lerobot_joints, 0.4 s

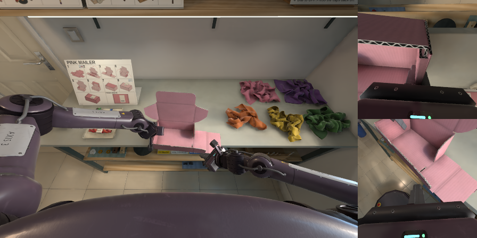R joints 17 67 -68 123 -14 -27 53, 357 -123 906, 41 46 -79, 74 -67 0, 0. L joints 78 35 -120 96 -34 -36 -44, 520 130 883, 49 -5 -87, 9 100 0, 9. Torso joints 860. Base. Head 0 54. Camera 123 -2 1562, 58 0 -81, 0 -100 0
{"right_j1.pos": 17.1, "right_j2.pos": 67.5, "right_j3.pos": -68.0, "right_j4.pos": 123.1, "right_j5.pos": -14.2, "right_j6.pos": -27.2, "right_j7.pos": 52.6, "right_grip.pos": 0, "left_j1.pos": 78.4, "left_j2.pos": 34.7, "left_j3.pos": -120.0, "left_j4.pos": 96.3, "left_j5.pos": -33.8, "left_j6.pos": -36.0, "left_j7.pos": -44.3, "left_grip.pos": 9, "t1.pos": 860.4, "forward.pos": 0.0, "left.pos": 0.0, "turn_left.pos": 0.0, "pan.pos": 0.0, "tilt.pos": 54.5}

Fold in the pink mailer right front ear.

{"right_j1.pos": 30.0, "right_j2.pos": 60.0, "right_j3.pos": -63.5, "right_j4.pos": 113.1, "right_j5.pos": -40.2, "right_j6.pos": -21.2, "right_j7.pos": 56.9, "right_grip.pos": 0, "left_j1.pos": 77.4, "left_j2.pos": 34.9, "left_j3.pos": -122.0, "left_j4.pos": 96.3, "left_j5.pos": -28.3, "left_j6.pos": -38.5, "left_j7.pos": -46.7, "left_grip.pos": 0, "t1.pos": 860.0, "forward.pos": 0.0, "left.pos": 0.0, "turn_left.pos": 0.0, "pan.pos": 0.0, "tilt.pos": 54.5}
